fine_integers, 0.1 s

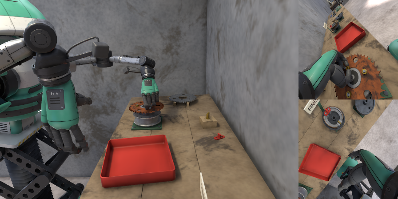R 451 -336 1046, 1 74 -67, -1 -67 -74, 96, tips 15 -12 123, 21 106 124, 4 106 125, -13 107 122, -28 104 102. L 553 100 907, 0 0 -100, -10 99 0, 3, tips 17 -33 107, 18 -58 108, 6 -43 74, -10 -41 66, -21 -39 60. Base. Camera 654 -775 1249, -10 94 -32, 99 8 -7
45081,-33617,104559,-23014,135,-26,9600,1498,-1210,12304,2111,10569,12423,396,10636,12531,-1253,10674,12161,-2815,10440,10221,55250,10016,90711,-1606,31371,-41,278,1709,-3279,10660,1831,-5798,10792,644,-4318,7445,-982,-4054,6621,-2134,-3864,5983,0,0,0

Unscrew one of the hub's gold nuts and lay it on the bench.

45115,-33611,104541,-23015,137,-21,9600,1492,-1201,12307,2112,10562,12425,393,10631,12533,-1256,10666,12164,-2816,10434,10224,55279,10100,90487,-1577,31368,-30,0,1809,-3679,10360,1931,-5498,10492,644,-4318,7145,-982,-4054,6321,-2034,-3864,5683,-9,-4,-2
